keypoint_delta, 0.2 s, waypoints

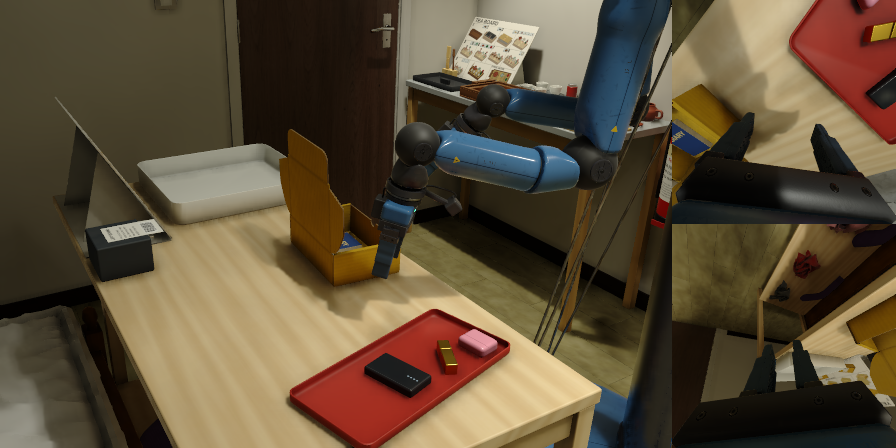R 229 541 1587, -59 78 20, -33 0 -94, 26. L 92 554 1106, -20 98 3, -28 -3 -96, 80. Base. Camera 663, 0 40 92, 100 0 0

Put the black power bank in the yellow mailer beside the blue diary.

R500500500 L505502442488501512514501502 B500500500
